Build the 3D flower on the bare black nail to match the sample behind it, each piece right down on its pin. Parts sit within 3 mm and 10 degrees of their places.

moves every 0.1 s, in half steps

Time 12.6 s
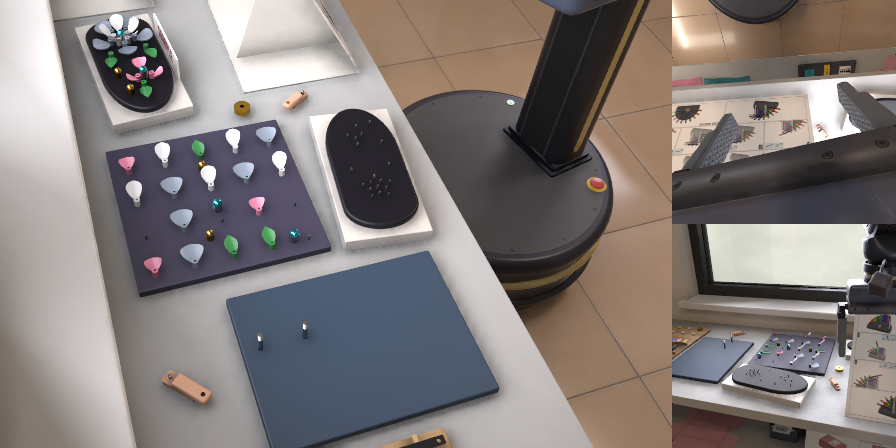C551 R535653513500600500552500415110e587541553

hold
B501502500
B505509499
R500500500 B510518498
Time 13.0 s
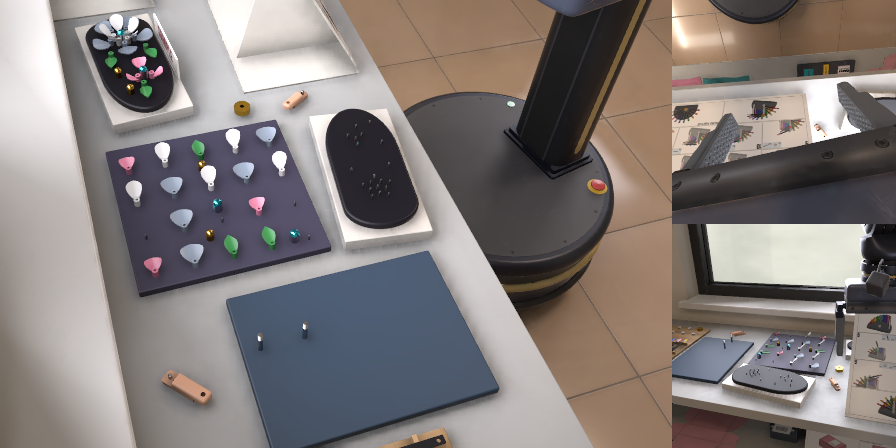C551 R535653511500600500552500414110e587541551

B514527497
B518535497
B522543496
B526548495
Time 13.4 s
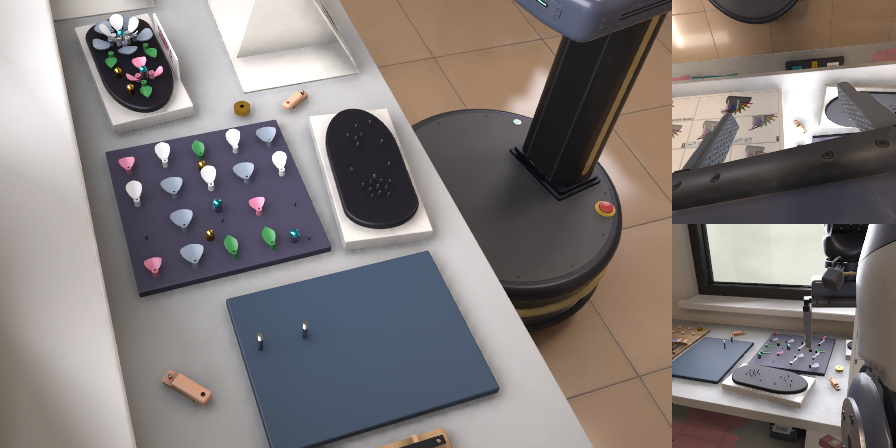C551 R536653493500600500551500414110e587542535

B528552495
B529556495
B531558494
B532559494
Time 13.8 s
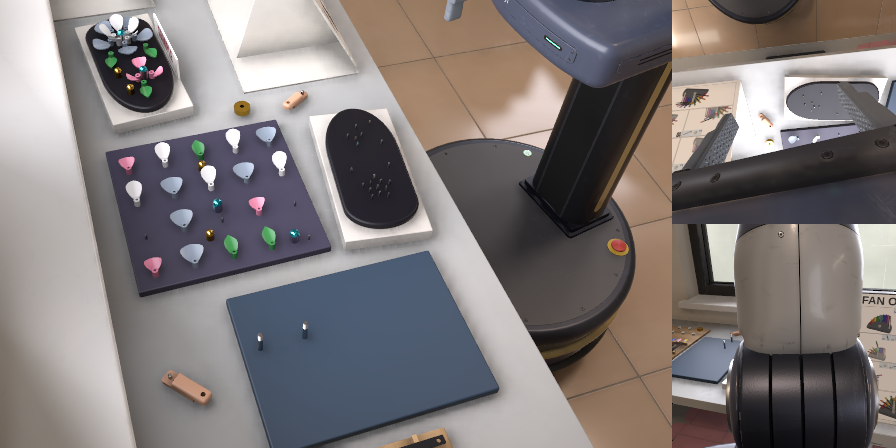C551 R536653467500600500549500413110e588542508

B532560494
B530558494
B529555494
B527550495
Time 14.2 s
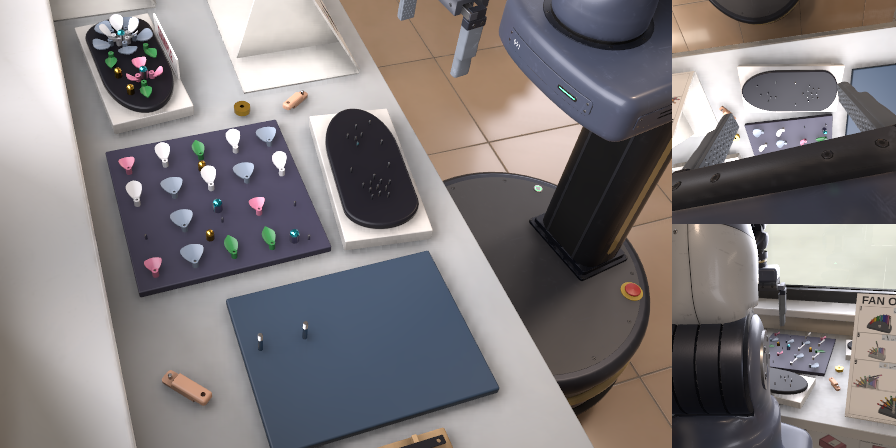C551 R535654440500600500548500412110e588542480

B523542496
B519536497
B515529497
B511520498
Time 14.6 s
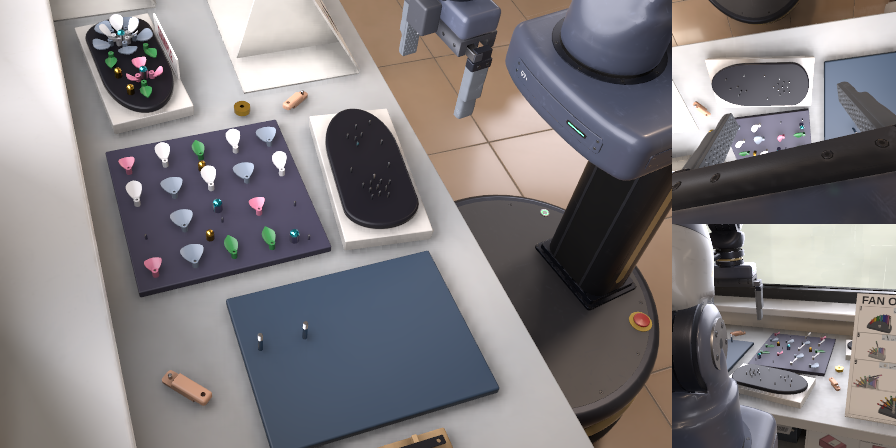C551 R535654424500600500547500412110e588542462

B506511499
hold
hold
hold
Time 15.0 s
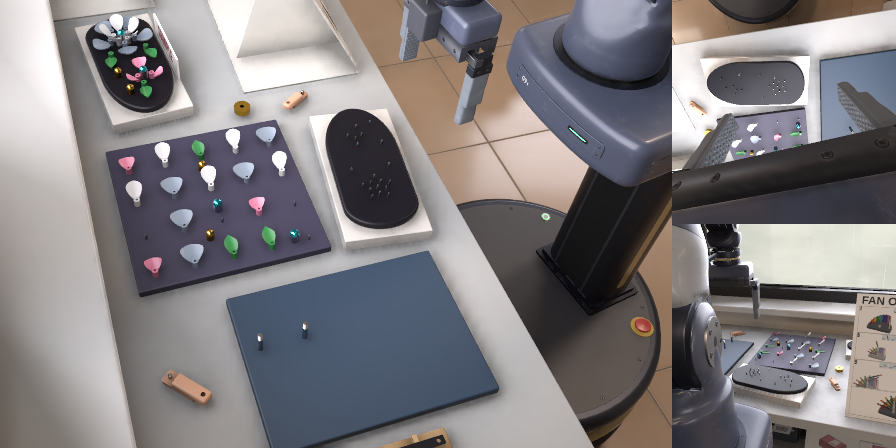C551 R535653423500600500547500412110e588542459

hold
R494500500500502500460
R484500500500506500460
R463500500500516500460
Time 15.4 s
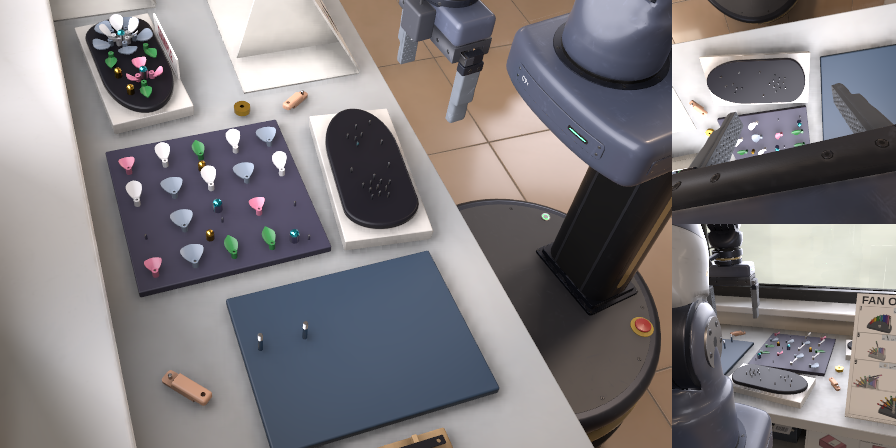C551 R533654422500600500545500411099e587542458

R439500497500526500460
R413500494500536500460
R391500494500544500460
R383500493500546500460
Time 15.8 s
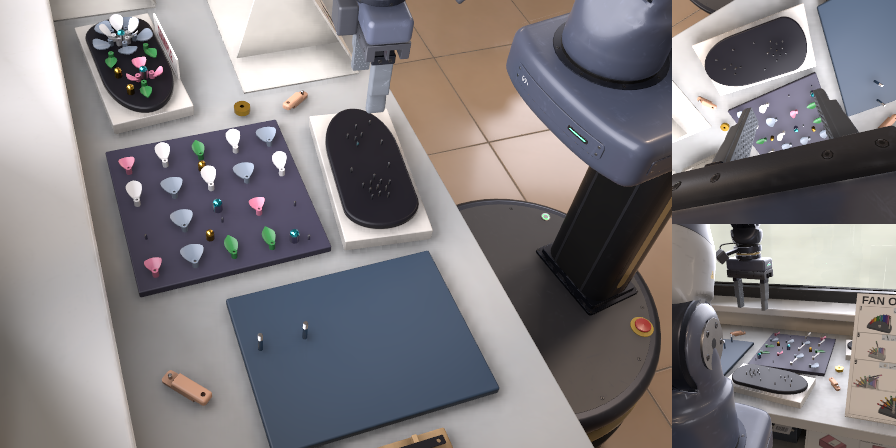C551 R512653421501600500516500401059e574546454

R382502491500548500460
R380510493500548503467
R381522494500548503500
R386542493501548502500
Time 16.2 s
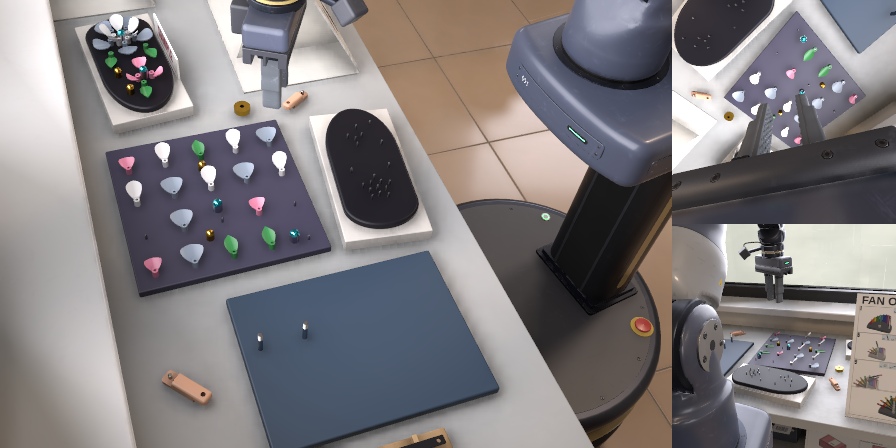C551 R485657419500600500479500402023e556557449

R394566494500544500500
R417590495498534501500
R442602497500524503500
R469606498500514503500
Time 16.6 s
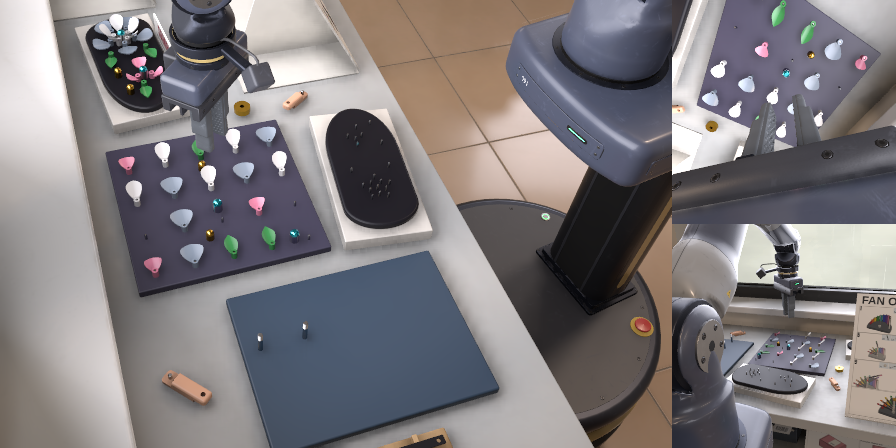C551 R469677417501600500457501410021e537574444

R489600499
R500580500
R501558502
R501534502
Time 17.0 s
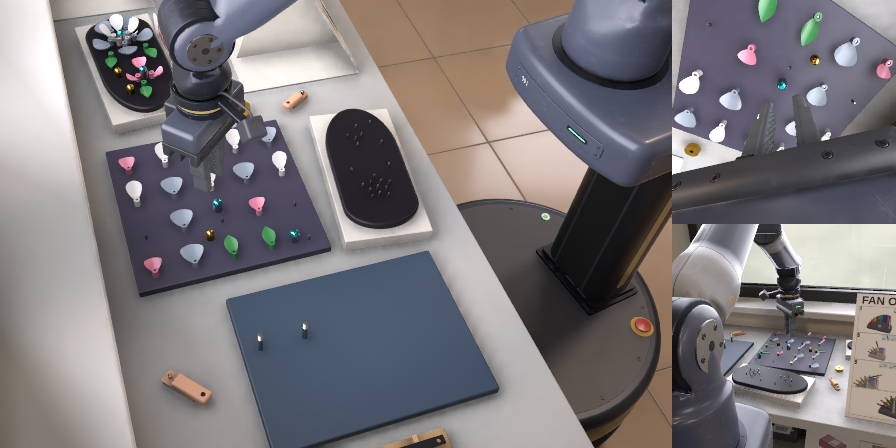C551 R468693417500600500456500410021e531584442

R503516500
hold
hold
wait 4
R503496503
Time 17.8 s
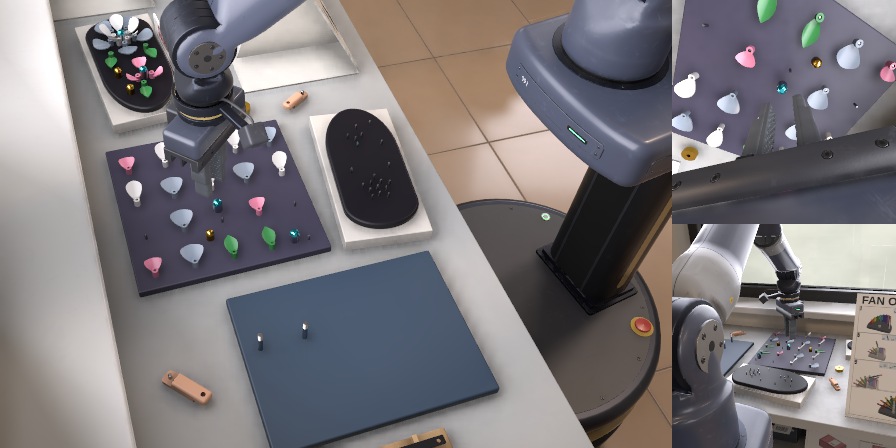C551 R468694417500600500456500410021e531585442

hold
R501498502
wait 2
R503500500
R504504499
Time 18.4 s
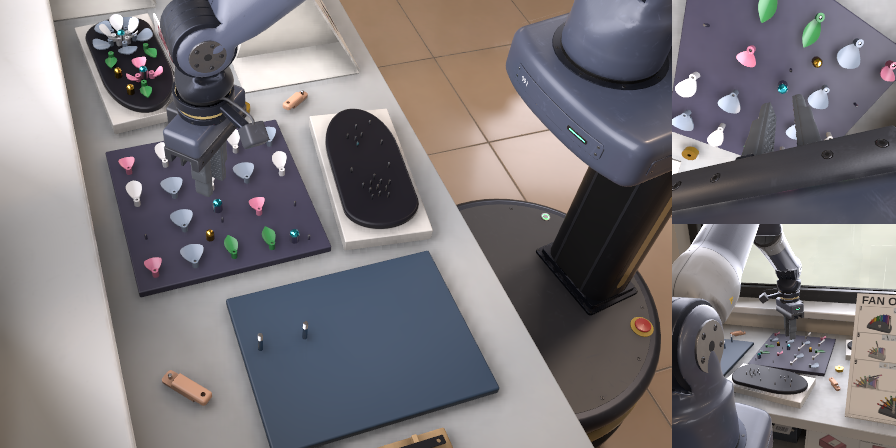C551 R468694417500600500456500410021e531585442

R507510496
R510516496
R509524498
R504528499
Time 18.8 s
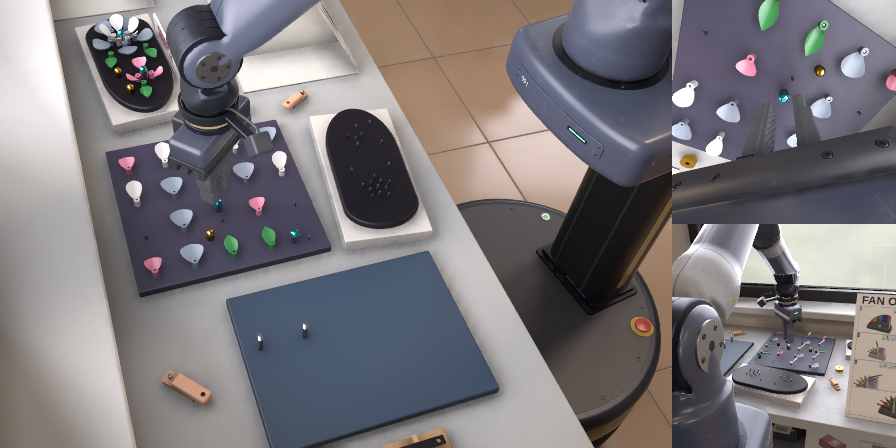C551 R470698416500600500456500410021e530586441

R501526502
R501520502
R501510502
R500504500498500501479
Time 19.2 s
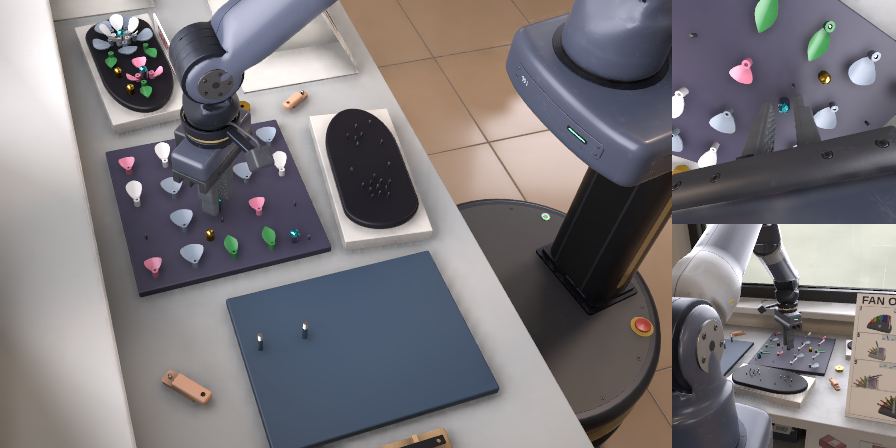C551 R470702416500600500456500410021e529589440

hold
R501500502500500500500
hold
hold
